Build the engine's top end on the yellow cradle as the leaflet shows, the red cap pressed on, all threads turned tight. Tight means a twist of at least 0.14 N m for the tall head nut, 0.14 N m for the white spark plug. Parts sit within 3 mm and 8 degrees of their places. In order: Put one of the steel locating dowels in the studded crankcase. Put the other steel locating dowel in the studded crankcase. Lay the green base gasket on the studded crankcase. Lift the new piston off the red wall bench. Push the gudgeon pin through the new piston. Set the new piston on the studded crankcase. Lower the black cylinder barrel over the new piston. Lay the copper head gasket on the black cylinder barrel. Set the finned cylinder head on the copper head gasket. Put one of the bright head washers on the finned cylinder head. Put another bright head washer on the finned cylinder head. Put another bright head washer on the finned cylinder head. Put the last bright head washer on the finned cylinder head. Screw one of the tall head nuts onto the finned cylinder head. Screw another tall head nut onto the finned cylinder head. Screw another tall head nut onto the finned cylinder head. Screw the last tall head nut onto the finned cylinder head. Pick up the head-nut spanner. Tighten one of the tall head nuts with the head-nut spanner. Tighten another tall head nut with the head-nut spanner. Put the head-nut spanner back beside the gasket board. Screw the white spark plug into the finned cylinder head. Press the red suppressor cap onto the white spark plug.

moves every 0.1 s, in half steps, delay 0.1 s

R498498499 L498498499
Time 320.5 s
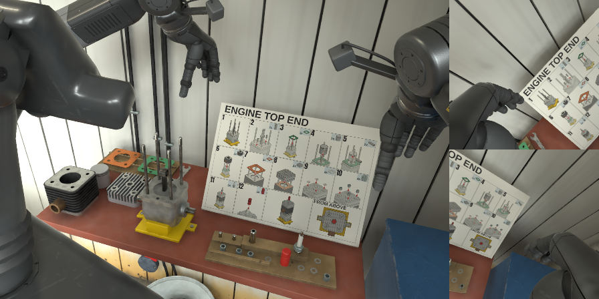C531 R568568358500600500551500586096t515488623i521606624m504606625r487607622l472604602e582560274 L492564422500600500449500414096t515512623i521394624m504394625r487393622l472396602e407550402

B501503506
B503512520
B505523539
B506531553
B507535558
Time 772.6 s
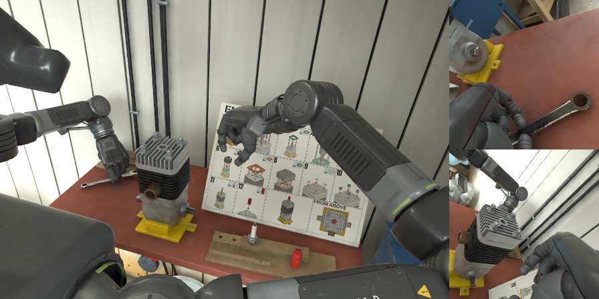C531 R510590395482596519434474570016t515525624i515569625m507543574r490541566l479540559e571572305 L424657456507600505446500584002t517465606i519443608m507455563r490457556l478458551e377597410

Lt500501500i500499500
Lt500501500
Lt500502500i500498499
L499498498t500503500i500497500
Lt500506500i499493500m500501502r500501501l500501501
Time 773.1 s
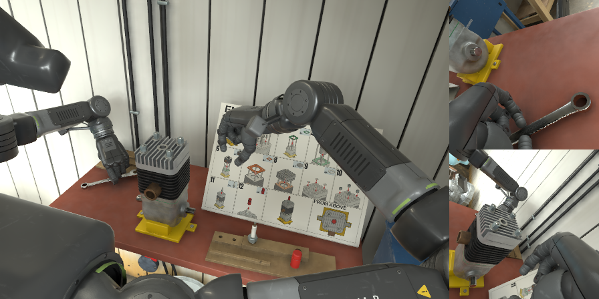C531 R510590395482597519434474570016t515525624i515569625m507543574r490541566l479540559e571572305 L424658456507600505445500584004t517467606i518440608m507455563r490457556l478458551e377597410

L499496498t500506501i499493500m500501505r500500503l500500503
Lm500502507r500501504l500501504
Lm500501507r500503505l501502506
Lm500500506r500502506
Ll500500502
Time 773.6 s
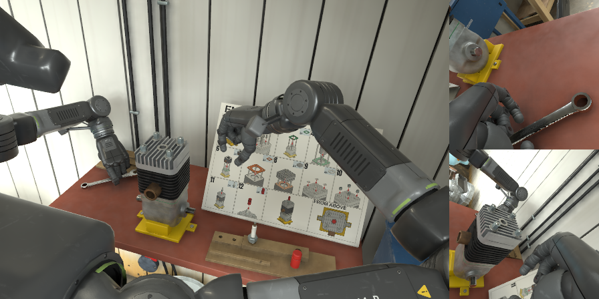C531 R510590395482596519434474570016t515525624i515569625m507543574r490541566l479540559e571572305 L424657456507600505445500584014t517473607i517433608m507457572r490460562l478460557e377597410

Lr500500502l500500502
Lm499500501r500500502
Ll501501502
Lm500500501
L497490499e501488502
L497480499500498500500
L499472498500492500500
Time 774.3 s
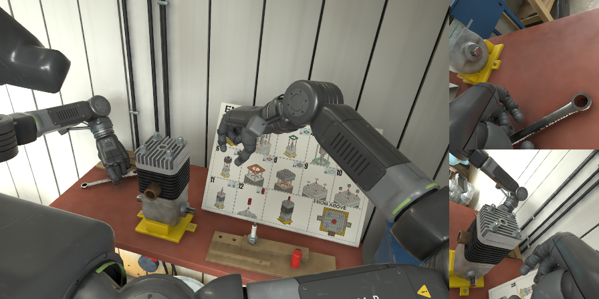C531 R510590395482597519434474570016t515525624i515569625m507543574r490541566l479540559e571572305 L424656456507600505445500584014t517474607i517433608m506457574r490460566l479461560e376595410

L499474496500484500500
L497480497498476501500
L497488499497468499500
L499492498497464499500
L499494498498462501500
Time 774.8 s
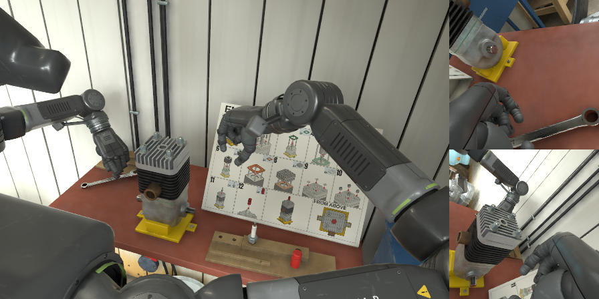C531 R510590395482596519434474570016t515525624i515569625m507543574r490541566l479540559e571572305 L424652456506600505432501573014t517474607i517433608m506456574r490460566l479461560e369594409

L497496499498462501500
L497498499497462499500
L497498497497464499500e463494490
L499498498498462501500
L499496498498462501500
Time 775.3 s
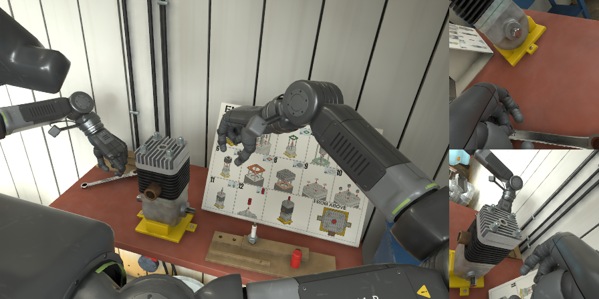C531 R510590395482596519434474570016t515525624i515569625m507543574r490541566l479540559e571572305 L424652456504600504411502546014t517474607i517433608m506456574r490460566l479461560e358594407

L497498499498460501500
L497498499497462499500
L499498498497462499500
L497500499498462501500
L497498499498460501500
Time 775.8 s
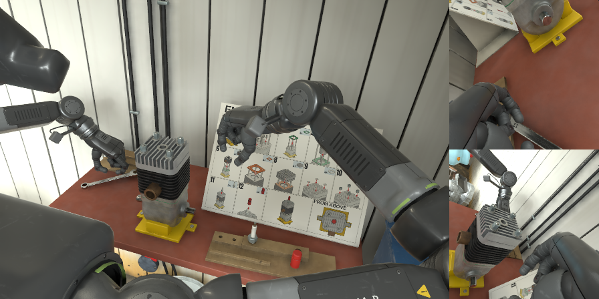C531 R510590395482597519434474570016t515525624i515569625m507543574r490541566l479540559e571572305 L424651456502600503401502512014t517474607i517433608m506456574r490460566l479461560e349592403

L499498498497460499500e478482491
L499498498497460499500
L497498499497462499500
L497498499497462499500
L499498498498460501500
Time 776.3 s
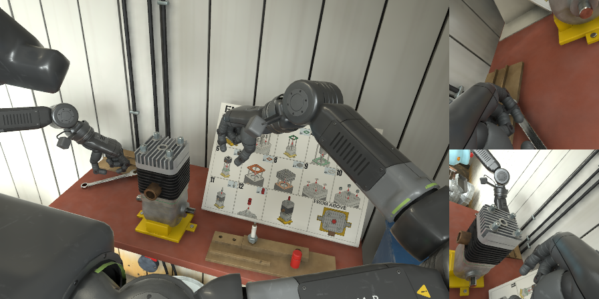C531 R510590395482597519434474570016t515525624i515569625m507543574r490541566l479540559e571572305 L424652456502600501404502473014t517474607i517433608m506456574r490460566l479461560e342588400

L499498498498460501500
L499498498499462498500
L497500499499460498500
L497498499497460499500e497480499
L499498496497460499500
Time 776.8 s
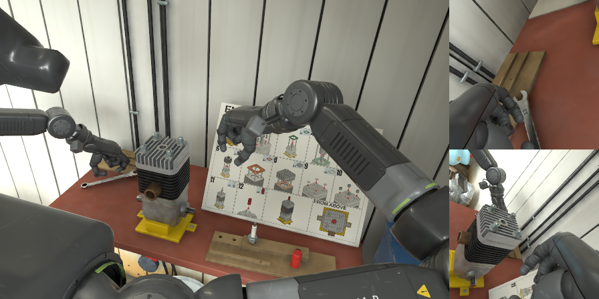C531 R510590395482597519434474570016t515525624i515569625m507543574r490541566l479540559e571572305 L423652456502600501417502444014t517474607i517433608m506456574r490460566l479461560e340584399

L499498498499460498500
L499498498499460498500
L497498499497460497500
L497500499497460497500
L497500499499462498500
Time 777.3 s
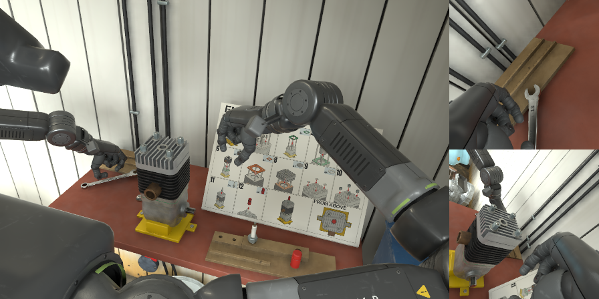C531 R510590395482597519434474570016t515525624i515569625m507543574r490541566l479540559e571572305 L423652456504600499445502416014t517474607i517433608m506456574r490460566l479461560e341583399

L499498498499460498500e513500506
L499498498499460498500
L499498498499460498500
L499502496499460498500
L497498499499460496500
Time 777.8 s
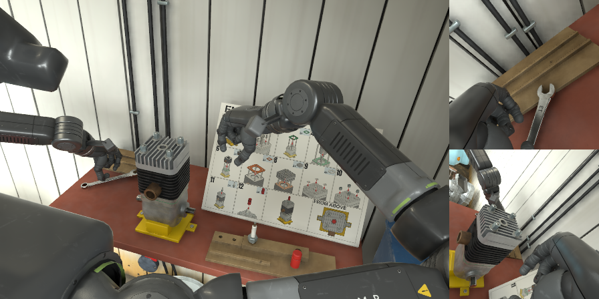C531 R510590395482597519434474570016t515525624i515569625m507543574r490541566l479540559e571571305 L423652456505600500474502403014t517474607i517433608m506456574r490460566l479461560e343584401

L497498499499462496500
L497498499499462498500e524500513
L499500496499460498500
L499498498499460498500
L499498498499462498500
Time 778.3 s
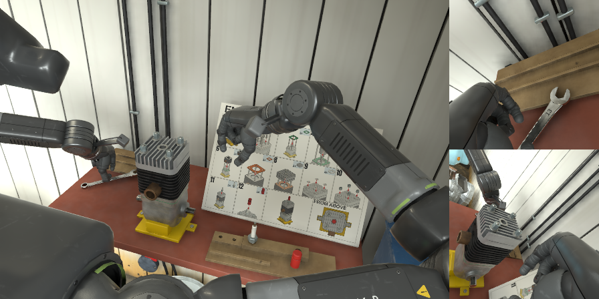C531 R510590395482597519434474570016t515525624i515569625m507543574r490541566l479540559e571572305 L423653456508600502510501401014t517474607i517433608m506456574r490460566l479461560e349585404

L497500499499462498500
L497500499499462498500
L497498499499464498500e529500511
L499498498499476498500
hold
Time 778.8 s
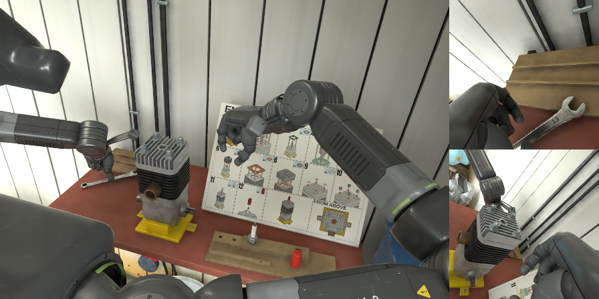C531 R510590395482597519434474570016t515525624i515569625m507543574r490541566l479540559e571572305 L423653456509600504543500410014t517474607i517433608m506456574r490460566l479461560e356587406

hold
hold
L497506499
L497514499
L497524499501498502500
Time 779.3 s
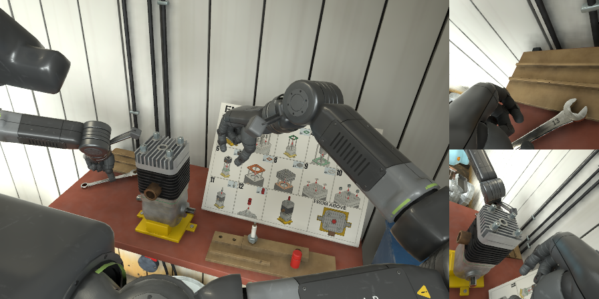C531 R510590395482596519434474570016t515525624i515569625m507543574r490541566l479540559e571572305 L422654456509599505547500412014t517474607i517433608m506456574r490460566l479461560e357587407

L499528498
L499522498
L499512498
hold
hold
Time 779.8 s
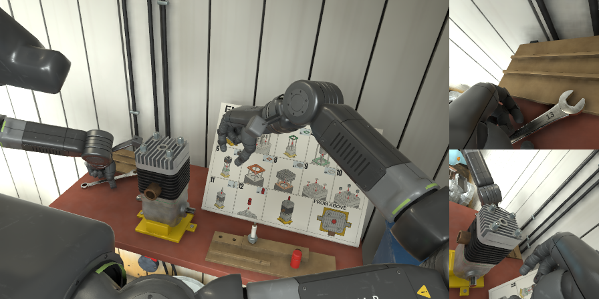C531 R510590395482596519434474570016t515525624i515569625m507543574r490541566l479540559e571572305 L422659456508600505548500412014t517473607i517433608m506456574r490460566l479461560e358590407

L497500499t501500500
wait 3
Lt500497500i500503500
Lt500495500i500505500
hold
Li500505500
Lt500498500i500505500
